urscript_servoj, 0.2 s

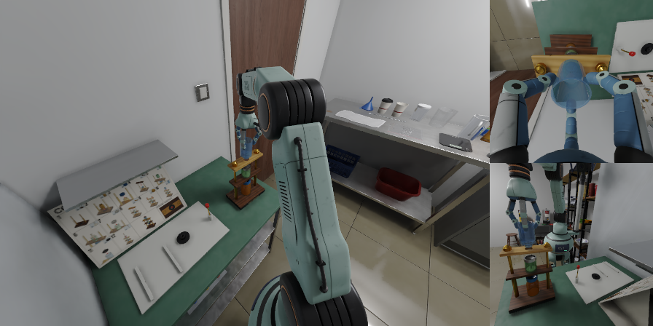R joints 29 30 70 3 77 -91, 509 -272 367, 1 1 -100, 47 88 1, 52, tips 0 -34 146, 30 17 146, -29 17 146. Torso joints 319. Base. Camera 32 154 781, 58 -51 -64, -66 -75 0
servoj([0.5068, 0.5162, 1.2168, 0.0498, 1.3400, -1.5962])
rq_move(162)
set_thumb([0.000, -0.034, 0.146])
set_index([0.030, 0.017, 0.146])
set_middle([-0.029, 0.017, 0.146])
set_torso([0.319])
set_base([0.000, 0.000, 0.0000])

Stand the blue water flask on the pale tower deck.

servoj([0.5067, 0.5177, 1.2287, 0.0500, 1.3263, -1.5970])
rq_move(188)
set_thumb([0.000, -0.023, 0.143])
set_index([0.015, 0.008, 0.141])
set_middle([-0.017, 0.009, 0.142])
